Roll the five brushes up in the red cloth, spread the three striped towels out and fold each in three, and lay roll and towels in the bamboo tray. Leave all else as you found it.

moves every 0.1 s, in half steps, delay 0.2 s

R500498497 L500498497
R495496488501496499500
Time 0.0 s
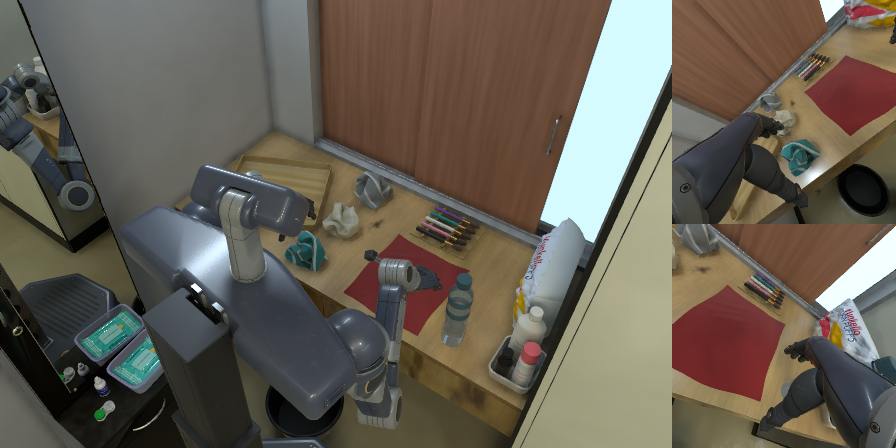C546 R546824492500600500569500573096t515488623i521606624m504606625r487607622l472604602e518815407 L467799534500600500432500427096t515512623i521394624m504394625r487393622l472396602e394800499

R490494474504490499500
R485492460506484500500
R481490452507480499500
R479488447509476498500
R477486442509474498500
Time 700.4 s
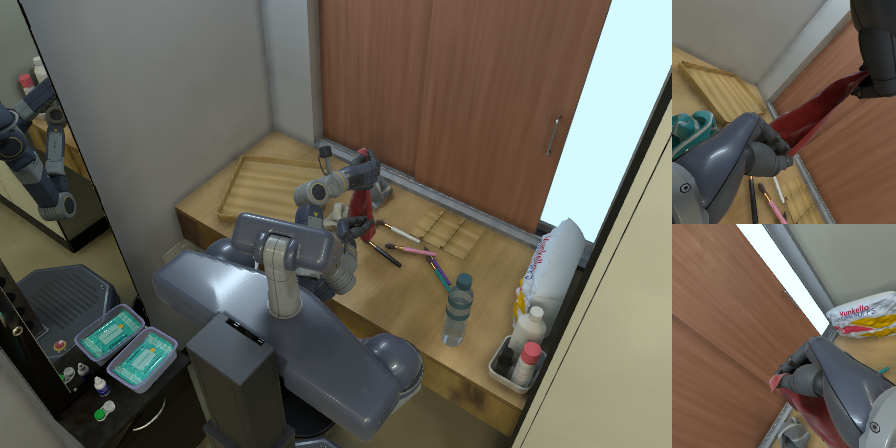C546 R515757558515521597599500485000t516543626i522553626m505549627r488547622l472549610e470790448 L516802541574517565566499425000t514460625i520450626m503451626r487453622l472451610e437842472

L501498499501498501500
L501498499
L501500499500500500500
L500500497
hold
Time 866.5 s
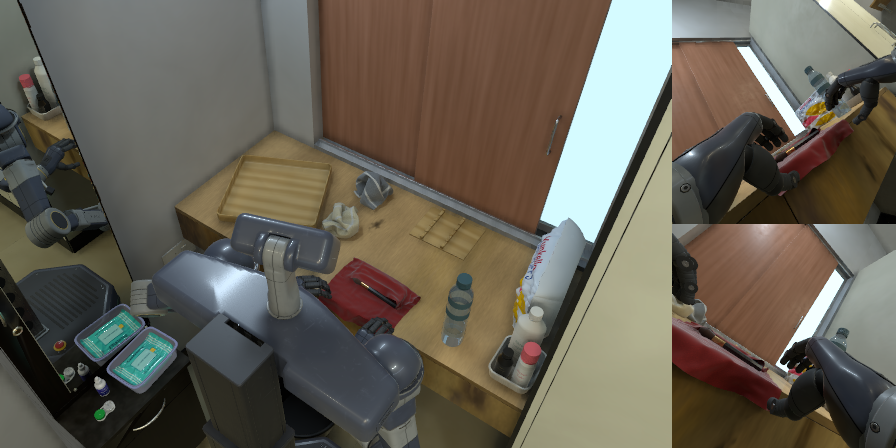C546 R522858485555547569530412537056t515511624i521582626m504582626r487582621l472585609e533840379 L483858513586549511451587493048t515485624i521422625m504422625r487421622l473419609e375808478

R504524502 L504518502e510510508
R503524503 L506518503
R504522504 L505516506
R508514509 L507510507
R511508512 L509506510
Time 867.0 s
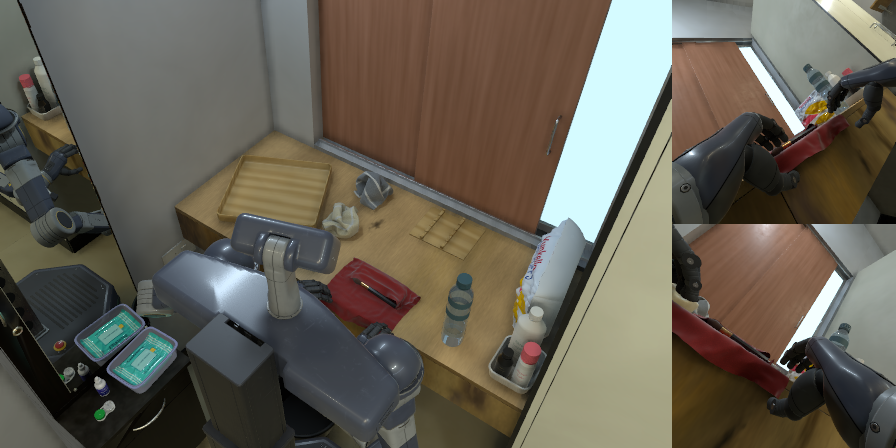C546 R522864486556547569529412537056t515511624i521582626m504582626r487582621l472585609e531841381 L483864514586549511451587493048t515485624i521422625m504422625r487421622l473419609e378811481

R512504513 L512502513
R513502515 L513500515
R513500515 L515500516
R513498515t500502500i500498500m500498500r500498500l500497500 L513498518t500498500i500502500m500501500r500502499l500501500
R509496510t500505500m500499500 L508496512t500496500r500503499l500503500
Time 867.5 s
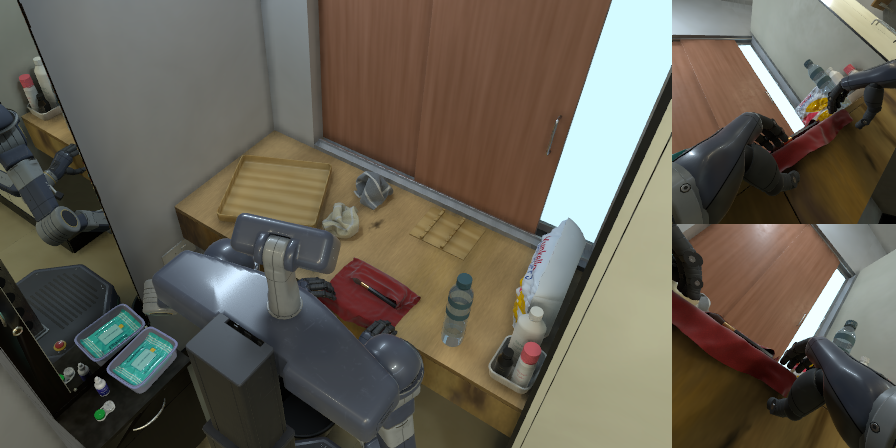C546 R526866490556547568529412537056t515511624i521582626m504582626r487582621l472585609e530841382 L487865518586549511451587493048t515485624i521422625m504422625r487421622l473419609e381813484

R503496503t500501500i500499500r500499500l500498500 L501496501t500499500i500501500r500502500l500501500
R499494496t500502500i500499500m500499500r500497500l500497500 L497494497i500501500m500502500r500504500l500504500
R499494493t500508499i500495499m500497499r500494500l500495500 L497492497t500493500i500504500r500505500l500505500
R497494494t500504500i500495500m500495500r500495500 L497494497t501487498i500507499m500503499r500504500
R499494496t500504500i500495500m500495500r500495500l500496500 L497494497t500500501i500501500m500501500r500501500l500500499
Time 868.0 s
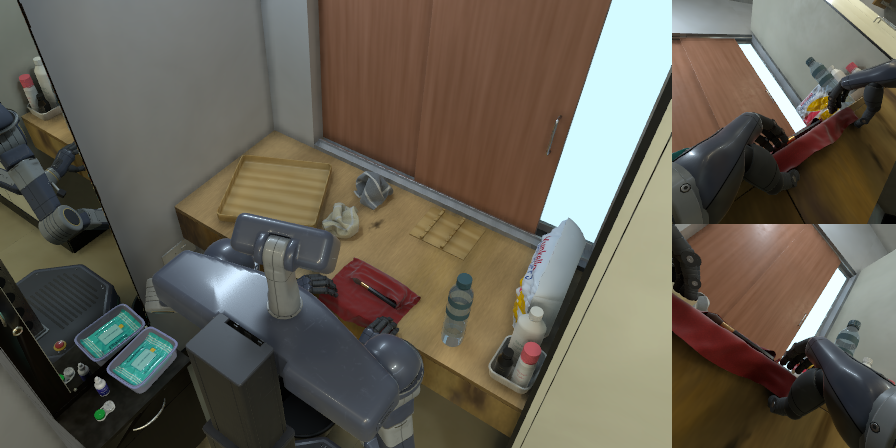C546 R527865491555547569530412537049t515516624i521579625m504580625r487578621l472580609e529842382 L487864520586550511451587493043t515482624i521424625m504424625r487426621l472424609e381813485

R499494496t500503500i500496500m500495500r500496500l500496500 L497492497t499497500i500504500m500504500r500504500l500504500
R499494496i500495500m500495500r500496500l500496500 L496492498t499499501i500503501m500505501r500505500l500505500
R499492496t500503500i500495500m500495500r500496500l500496500 L496494498i500504500m500509500
R497492497t500503500i500496500m500495500r500496500l500496500 L497494497t500496500i500505500m500506500r500505500l500505500
R496494496t500503500i500496500m500495500r500496500l500496500 L497494497t500495500i500506500m500505500r500505500l500505500
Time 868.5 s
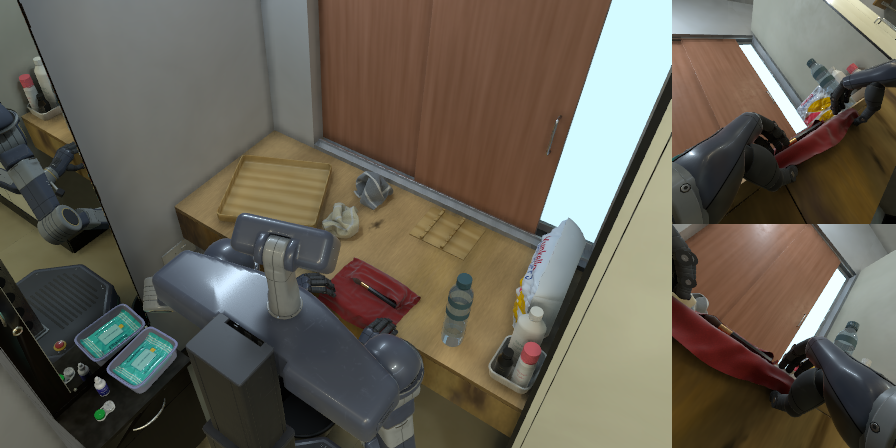C546 R526863491556547568530412537035t515522624i521571625m504572625r487571621l472573609e530841381 L486862520586550511451587493030t515475624i521431626m504430625r487432621l472430609e380812485

R497494494t500503500i500495500m500495500r500495500l500495500 L497494497m500505500r500505500l500505500
R499494496t500503500i500495500m500495500 L497494497t500495500i500505500m500505500r500504500l500504500
R499494496t500504500i500495500m500495500r500496500l500496500 Lt500499500i500501500m500501500r500504500l500504500
R499494496i500496500m500495500r500496500l500496500 L500496497t501491497i500506498m500502499r500505500l500505500
R499494496t500504500 Lt501483494i500510497m500504498
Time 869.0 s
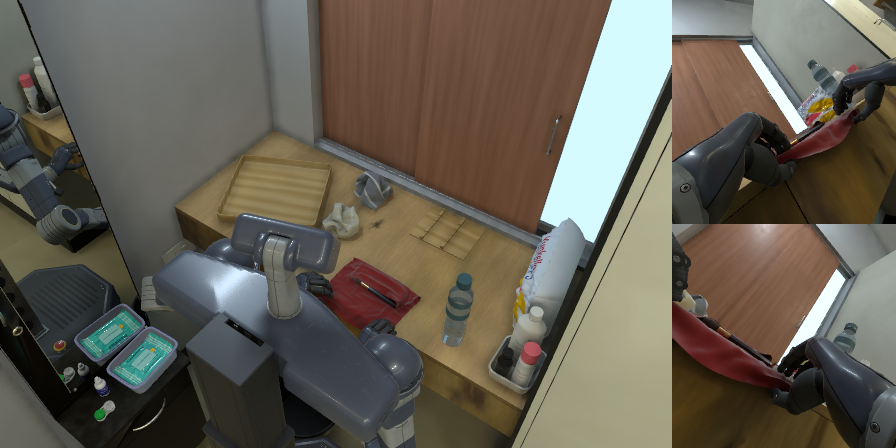C546 R526862490555547569530412537025t515525624i521565625m504565625r487565621l472567609e530841381 L486861520586550511451587493017t515470625i521437626m504438625r487438622l472436609e379811484

Rt500504500 Lt502479493i500512496m500506498r500503500l500503500
R500498497t500504500 Lt501485495
Rt500505499i500496499m500498499r500494500l501494500 Lt500490497
Rt501512497i500492498m500495499r500493500l501493500 Lt500492497i499505498r500502500l500502500
R500498497t501519494i500488497m500493498 Lt499496499i499504500m500500501
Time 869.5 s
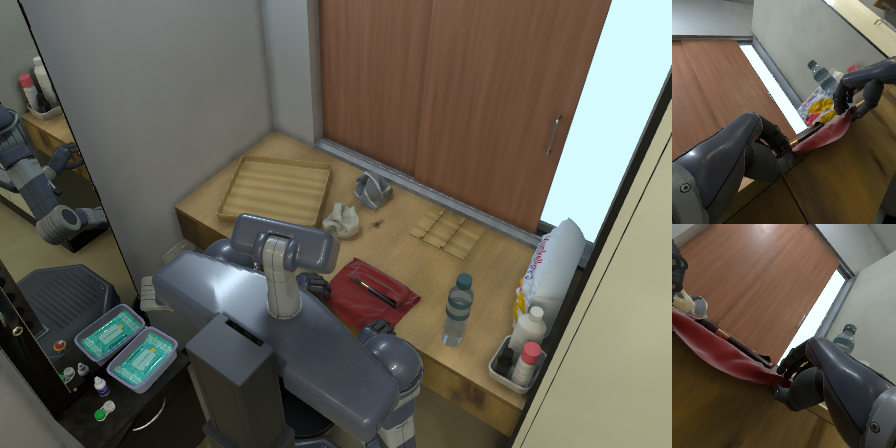C546 R525861490555547569529412537014t516532624i521561625m504561625r487561621l472563609e530841380 L486861520586550511451587493000t517458621i521444624m504443623r487443622l472441609e379811484

Rt501515495r500497500l500497500 Lt499500500i499503500m500499501
Rt500506498i500495499r500497500l500497500 Lt499502501i500502500m500499501r500501500l500501500
R501500499t500501500i500497499m500499500r500497500l500497500 Lt499503501i500501500r500502500l500502500
Rt500497501i500498500m500500501r500497500l500497500 Lt498504501
Rt500496502i500499500 Li500500501m500499501
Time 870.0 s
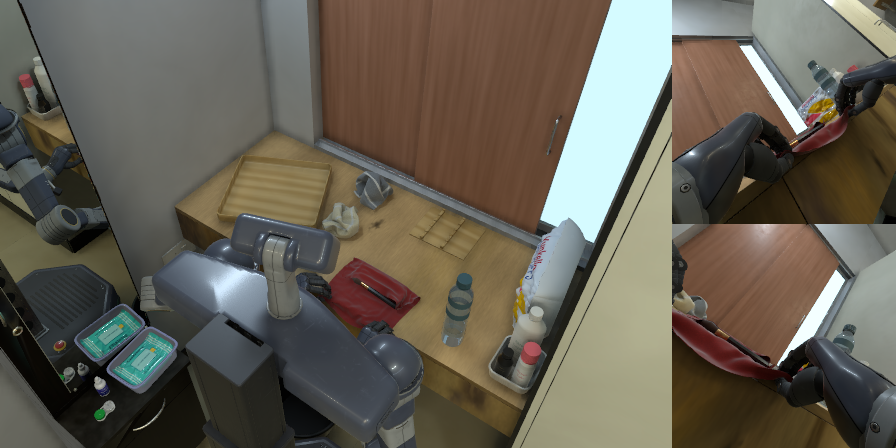C546 R525861490555547569529412537000t516543621i521555624m504554623r487553621l473555609e530841380 L486861520586549511451587493001t517459622i521444625m504442624r487445622l472444609e379811484

Rt500495502r500498500l500498500 Lt498504502
Li500499500
Rm500500501
Rt500498500r500499500l500499500 Li501500500m500501500r500501500l500501500
hold
Li500501500
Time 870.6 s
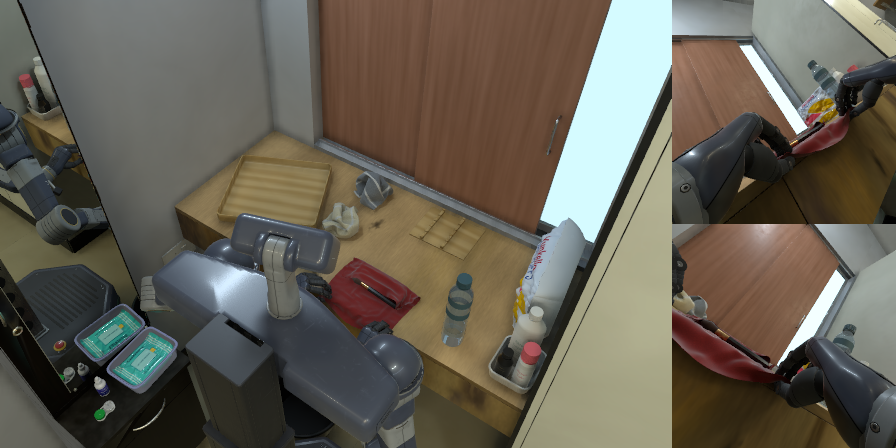C546 R525861490556547569529412537004t515536623i521554625m504555625r487550622l472552609e530841380 L486861520586549511451587493005t516463624i521444625m504442625r487447622l472446609e379811484

Lt499499500m500501500r500501500l501501500
R500498497t500507499i499496499m500498499 L501498499t499493498i499504499m500503500
R500496497t501514496i499492498m500496498 L500496497t500485494i499508497m500505498
R500496497t502518493i499490496m500495497 L500494497t501479492i499511496m500506498r500502500l500501500
R499496496t502516493i500490496m500495498r500499500l500499500 L500494497
R499496496t502515494
R500496497i499490496 L500496497i500511496m500502499r500501500l500501500
R501490501500500503500r500499500l500499500 L503488500500498503500t501482492r500501500
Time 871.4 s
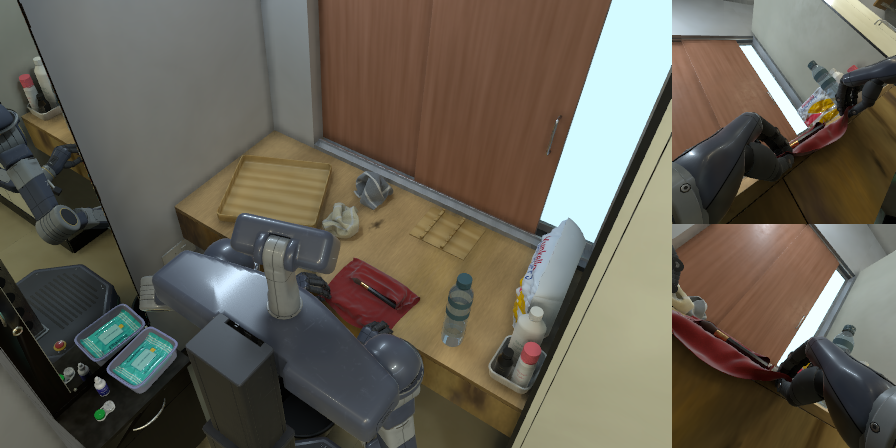C546 R525860489555547569530412537000t515543622i521552625m504551624r487549622l472551609e531841380 L485860519586550511451587493000t516459623i520446625m504448624r487449622l473447609e379810484

R503480503497500506500i498489496m500496499 L507478502497498506500i500512496m500502499l500501500
R506474503494498505500t502514494r500499500 L508472503497498506500
R507472505494498505500l500499500 L510472505497498508500t501485494i499511496r500501500l500501500
R508470506494498508500t502515494r500499500 L508470506497496511500t500492497i499508497m500499501
R508470509492498510500i500488495 L510468508495494513500t500495498i499506498
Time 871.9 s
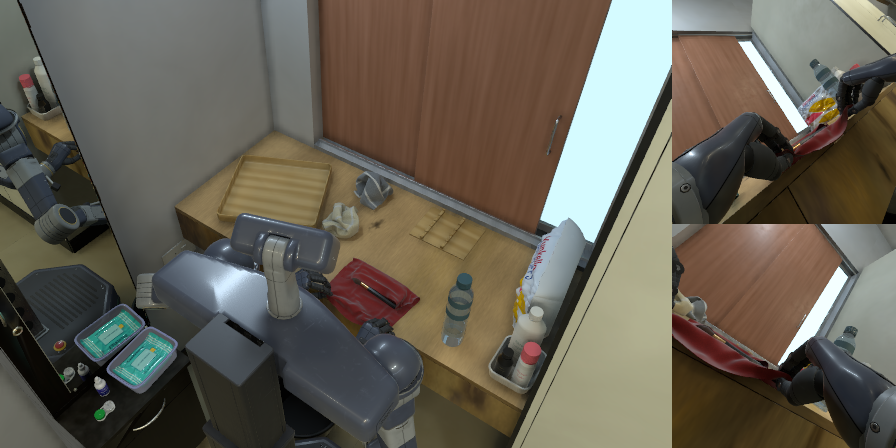C546 R526856490553551567532414540000t515543622i520552625m504550624r487548622l472550609e531841379 L487856520584553511448585491000t516457623i522445626m504449623r487450622l472448609e376806485

R509470510490498509500m501496498 L510468508494494514500t500494498
R511470512488498511500 L511470509494494514500
R514470512489498512500 L512470511494494514500
R514470512491498511500m500496498 L514470512494494514500
R512472513489498512500 L512472513492494515500i499507498
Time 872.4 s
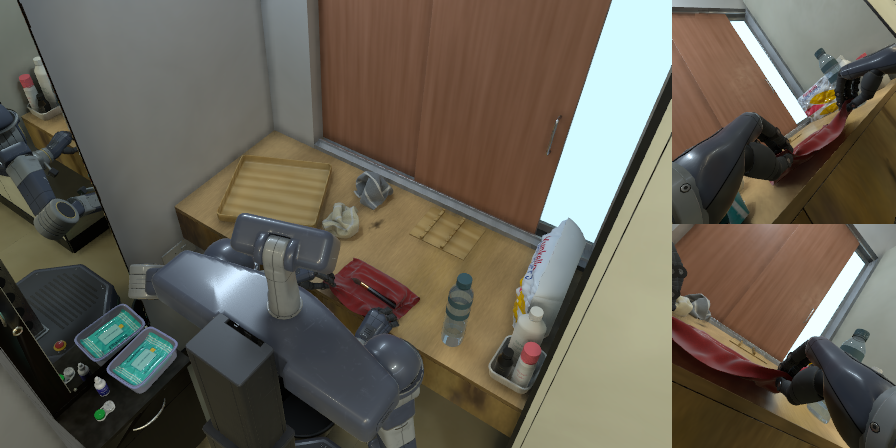C546 R528848494547562563539422548000t516543622i522552625m505550624r487547622l472549609e530841378 L489848523576564512438576483000t516458623i521445626m504448624r487451622l472449609e373798487

R512474513489498512500t502515494 L512474513492494515500
R513474515489498512500 L515474513492494515500
R516476515487498512500 L513476515492494518500
R513478515487498512500i498488495 L513478515492494518500l500501500
R512480513488498514500 L514480512492494515500
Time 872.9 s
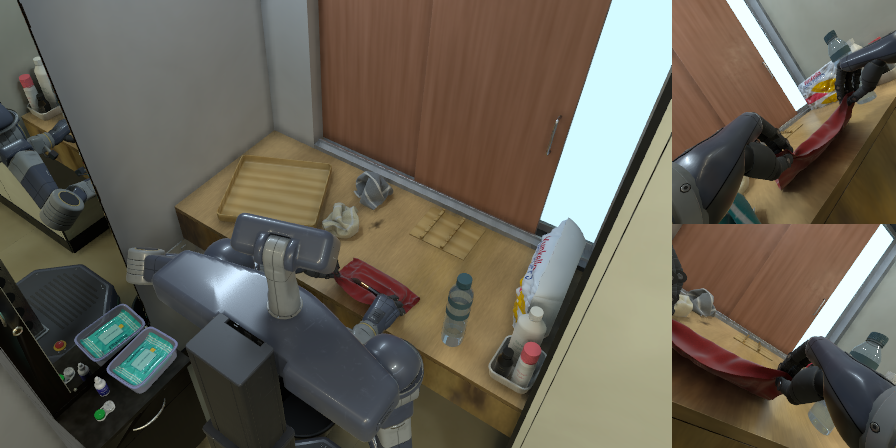C546 R531842498537574556547433557000t516543622i522553625m504550624r487547622l472549609e526842382 L492841528565576510428565474000t515458623i521445626m504448624r487451622l472449609e374789496

R509484510491498511500 L511482509495494513500r500501500
R510486508495498507500 L508486509497496508500
R508488506496500504500 L508488506498498507500
R507490507494500505500 L508490506498496507500
R507492507494498505500 L508490506497496506500
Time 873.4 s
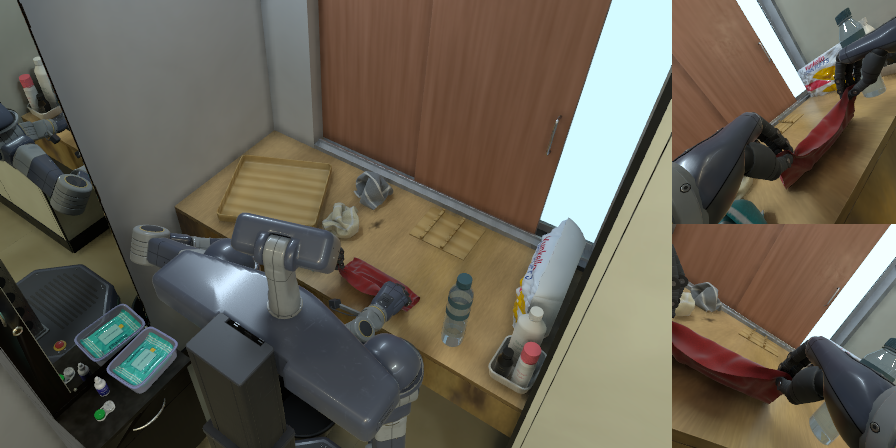C546 R534838501529581550552442563000t516544622i522553625m504550624r487547622l472549609e523843388 L495837531555583508423554467000t515458623i521445626m504448624r487452622l472450609e376782502

R508490506495498507500 L507490507495498507500
R507490505495500507500 L507492505497498508500
R507490505496500504500 L507490505498496507500
R507492505496498504500 L505490506498496507500
R507490505495498507500 L505492506498498507500
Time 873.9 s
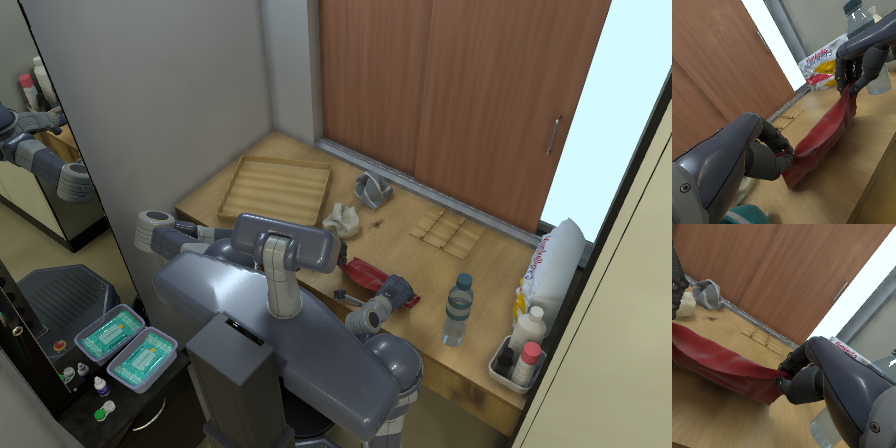C546 R536835504524586545554449567000t516544622i522553626m504550624r487547622l472549609e519843395 L497835533548587506420547463000t515458623i521445626m504448624r487452622l472450609e380775508

R506494503 L506494503498500504500
L503496500499500501500
L500498497
hold
hold
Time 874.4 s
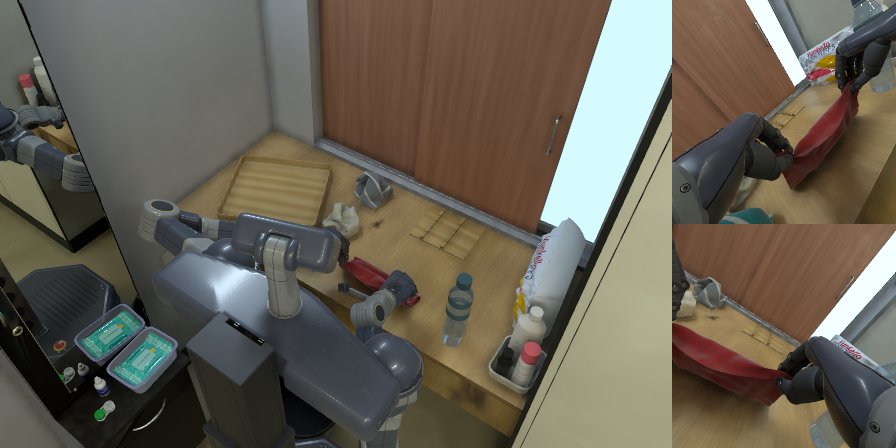C546 R537834505521588543555453569000t516544622i522553626m504550624r487547622l472549609e518843398 L498834535544589505418543461000t515458623i521445626m504448624r487452622l472450609e382771511

hold
hold
hold
hold
hold
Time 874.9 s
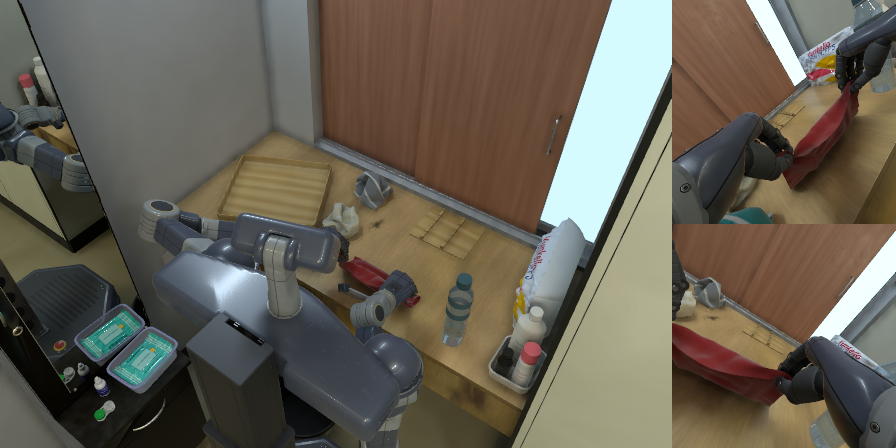C546 R537834505521588543555453569000t516544622i522553626m504550624r487547622l472549609e518843398 L498834535545589505418543461000t515458623i521445626m504448624r487452622l472450609e382771511

hold
R503496500499500501500 L503496500500500503500
R506494503497500503500 L506494503498498504500
R508494506494500503500 L507494507498498504500
R508492509496500504500 L508492509498498504500
R511490509496500504500 L509490510498498504500
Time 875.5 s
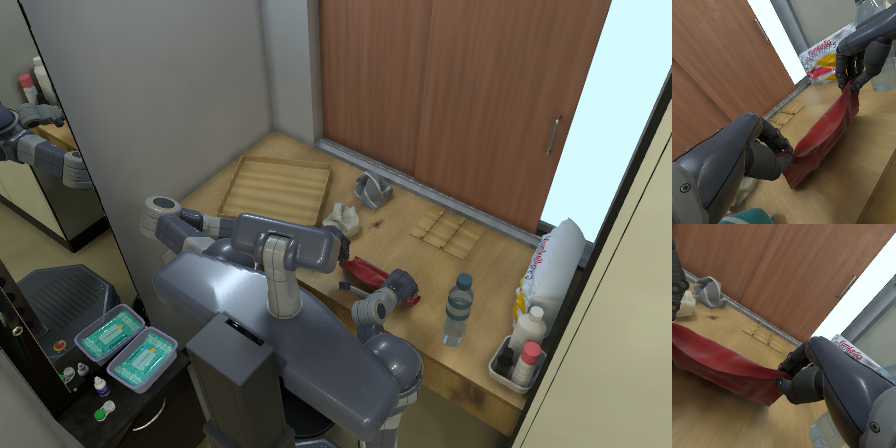C546 R538834506520589542556455570000t516544622i522553626m504550624r487547622l472549609e518843399 L498834536543590505418541460000t515458623i521445626m504448624r487452622l472450609e383770512

R511490509496500504500 L509490510497498506500
R511490509494500505500 L509492510497498506500
R511490509494500505500 L509492510498498507500
R511490509496500504500 L507492510498498507500
R510492508496502504500 L507492507
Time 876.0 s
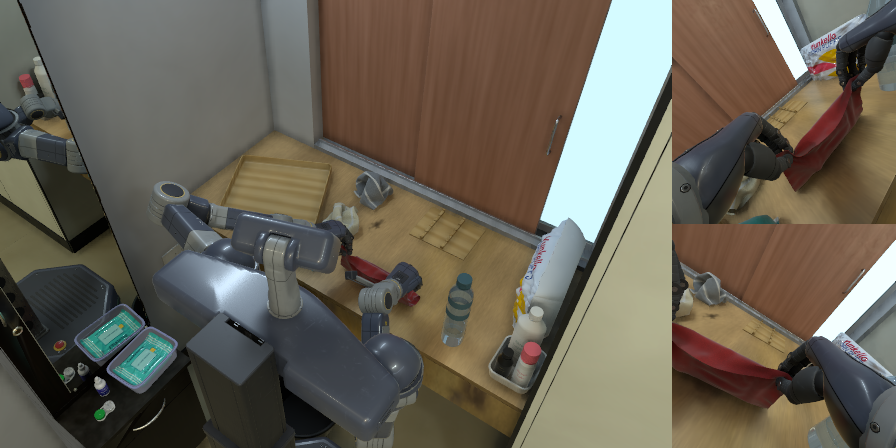C546 R540831509515592536558462572000t516544622i522553626m504550624r487547622l472549609e516842409 L501831540537593503417535457000t515458623i521445626m504448624r487452622l472450609e390760518

R508494506496500504500 L508492506498500504500
R505494506497500503500 L505492506
L504494502
L501496499500498500500
R500498497 L500498497
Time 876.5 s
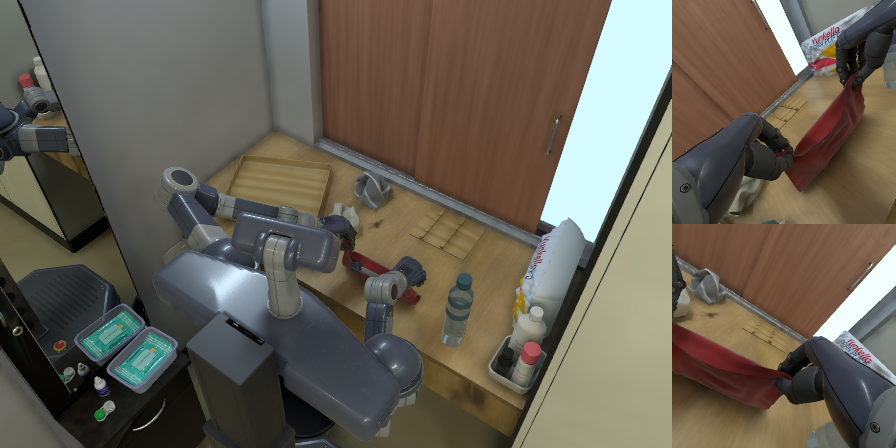C546 R542830512513593533559466573000t515544622i522553626m504550624r487547622l472549609e515841414 L502830542534594502416532457000t515458623i521445626m504448624r487452622l472450609e395753520

hold
hold
hold
hold
hold
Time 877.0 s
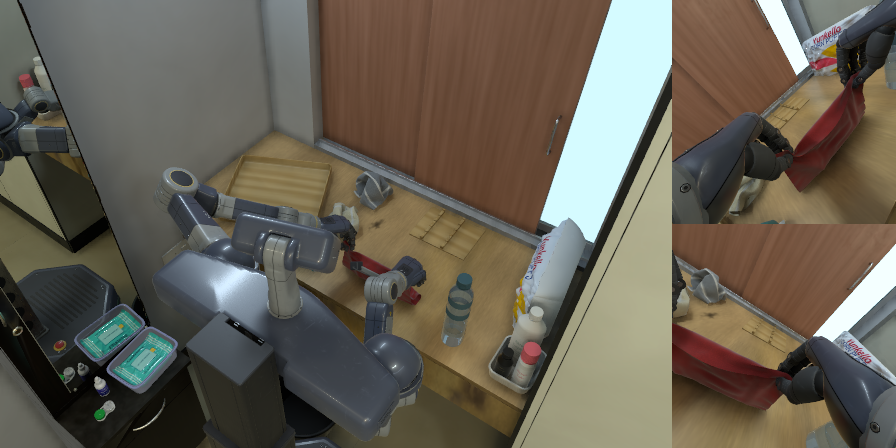C546 R542830512513593533559466573000t515544622i522553626m504550624r487547622l472549609e515841414 L502830542534594502416532456000t515458623i521445626m504448624r487452622l472450609e395754520

hold
hold
hold
hold
hold
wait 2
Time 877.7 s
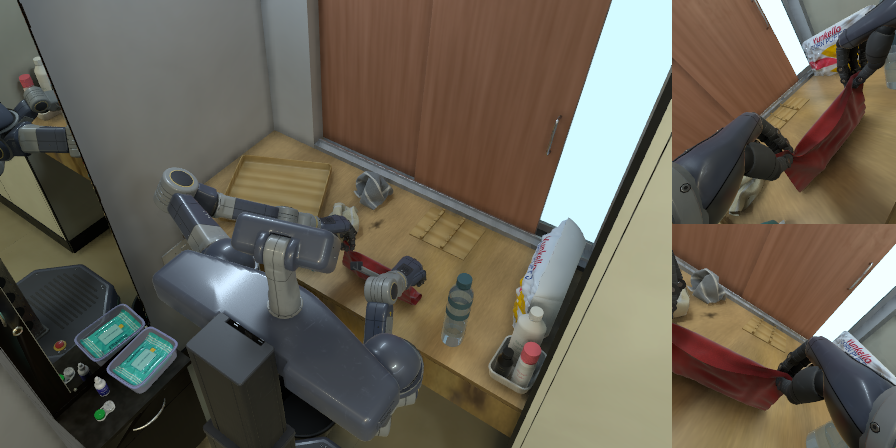C546 R542830512513593533559466573000t515544622i522553626m504550624r487547622l472549609e515841414 L502830542534594502416532456000t515458623i521445626m504448624r487452622l472450609e395754520

hold
hold
hold
hold
hold
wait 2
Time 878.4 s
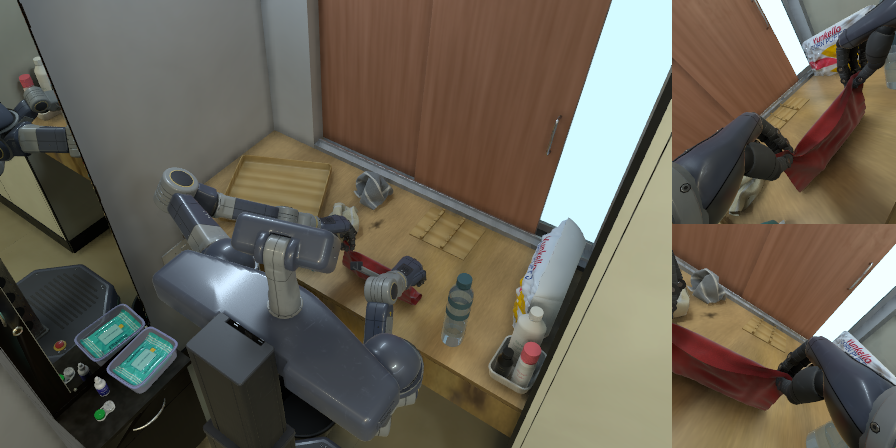C546 R542830512513593533559466573000t515544622i522553626m504550624r487547622l472549609e515841414 L502830542534594502416532456000t515458623i521445626m504448624r487452622l472450609e395754520

hold
hold
hold
hold
hold
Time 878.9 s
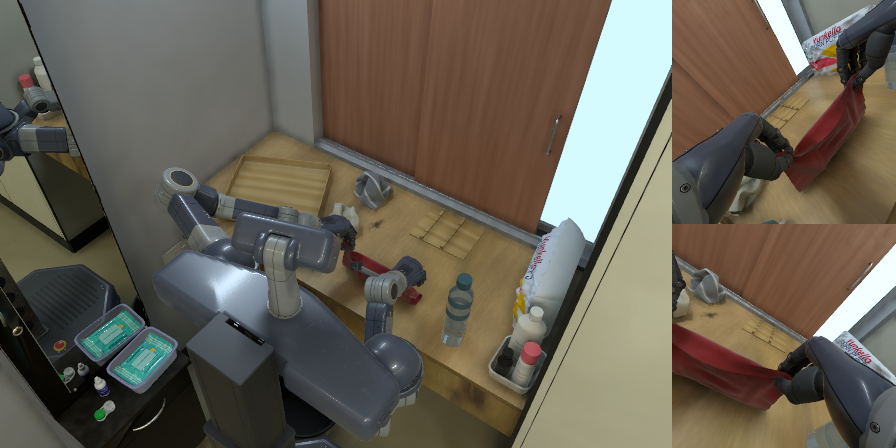C546 R542830512513593533559466573000t515544622i522553626m504550624r487547622l472549609e515841414 L502830542534594502416532456000t515458623i521445626m504448624r487452622l472450609e395754520

Le497508500
Le490518498
Le486526496
Le485536495
Le483546494
Le481556491
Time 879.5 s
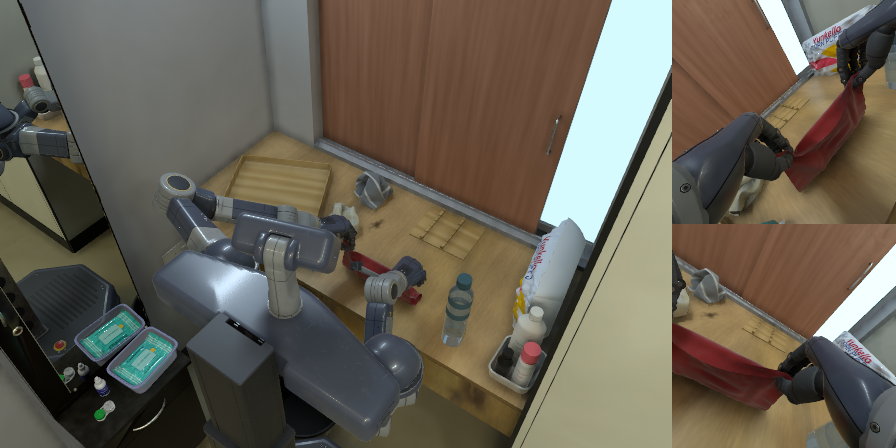C546 R542830512513593533559466573000t515544622i522553626m504550624r487547622l472549609e515841414 L502830542534594502416532456000t515458623i521445626m504448624r487452622l472450609e392760519

Le478574485
Re491500502 Le483586481
Le491592478
Le496594474
Le506598471
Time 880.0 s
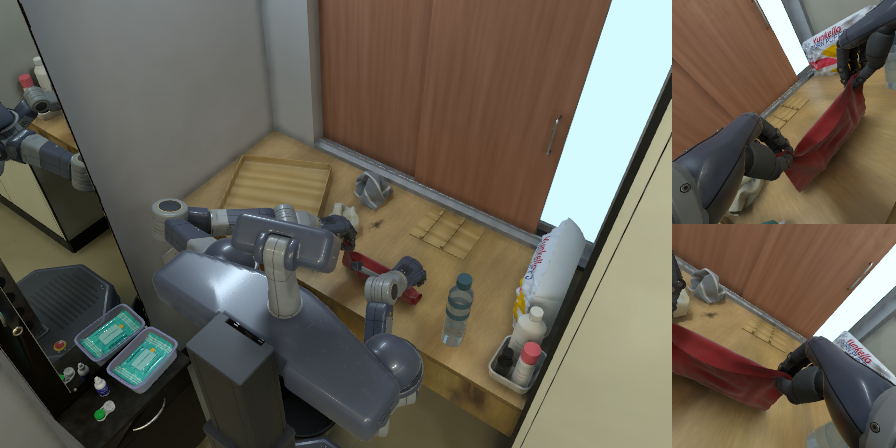C546 R542830512513593533559466573000t515544622i522553626m504550624r487547622l472549609e514841414 L502830542534594502416532456000t515458623i521445626m504448624r487452622l472450609e387780514

Le513598467
Le523596466
Le530592465
L501498499e539586465
Le534562472
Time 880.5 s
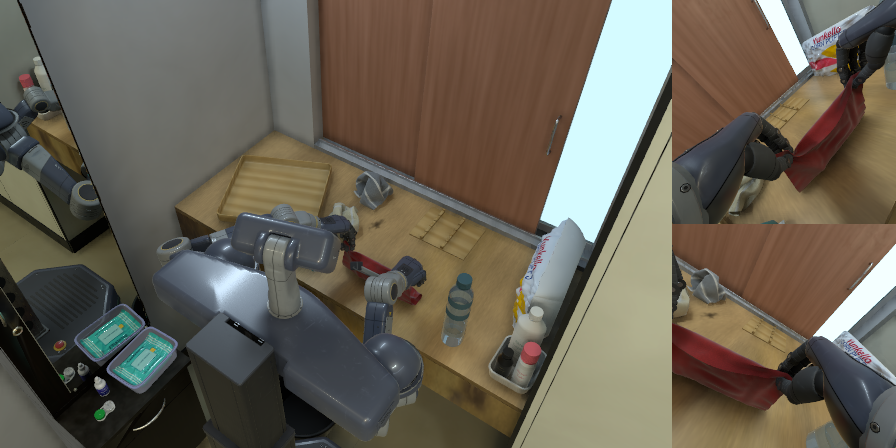C546 R542830512513593533559466573000t515544622i522553626m504550624r487547622l472549609e514841415 L502830542534594502416532456000t515458623i521445626m504448624r487452622l472450609e390807505

hold
L500498497
hold
hold
hold
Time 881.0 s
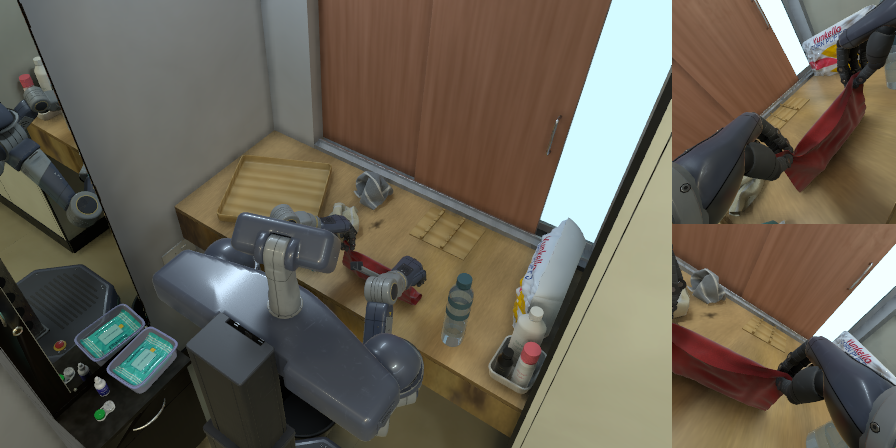C546 R542830512513593533559466573000t515544622i522553626m504550624r487547622l472549609e514841414 L502830542534594502416532456000t515458623i521445626m504448624r487452622l472450609e395815501

hold
hold
hold
hold
hold
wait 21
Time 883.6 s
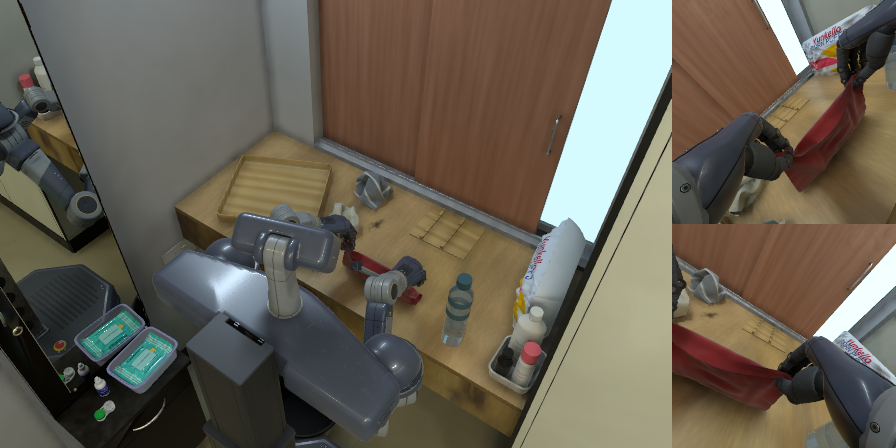C546 R542830512513593533559466573000t515544622i522553626m504550624r487547622l472549609e514841414 L502830542534594502416532456000t515458623i521445626m504448624r487452622l472450609e395815501

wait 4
R507498505494500503500 L506498503497500506500
R514498512488500508500 L512498511494500511500
R516500518488498511500 L516500518492498515500
R515500519488498511500 L517500519492496515500
R516500518487498512500 L516500518494498514500
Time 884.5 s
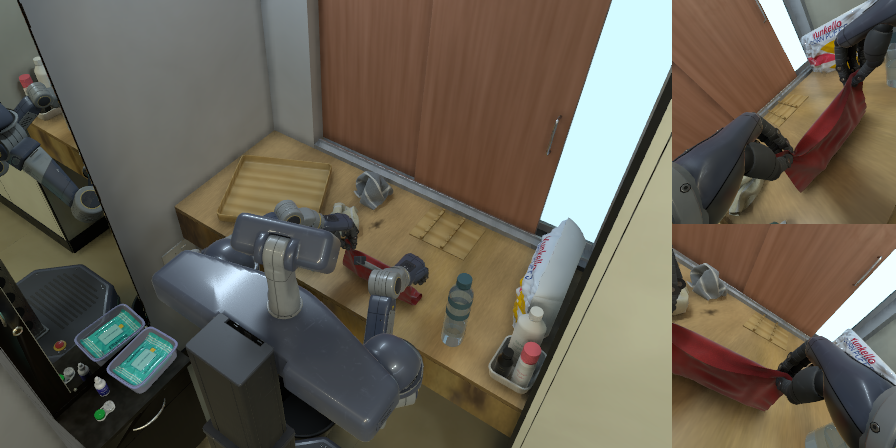C546 R544830513509595528560472575000t515544622i522553626m504550624r487547622l472549609e513839419 L504830544529596499414525455000t515458623i521445626m504448624r487452622l472450609e396812505

R516500518485498513500 L515500516492498515500
R516502518485500513500 L516502518492496515500
R517506519487500512500 L517504519494498517500
R517508519487500512500 L517508519492498518500
R519508518485500513500 L519508518491496517500
